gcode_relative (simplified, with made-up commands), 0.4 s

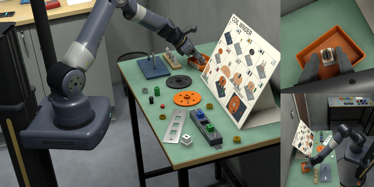R 508 469 39, 62 22 -75, 34 -94 0, 34. Base. Camera 694 -1389 968, -22 84 -50, 98 19 -10

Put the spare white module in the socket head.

G91 G1 X0.2 Y-8.9 Z32.9 A0.0 B-0.1 C-0.5 S34.4
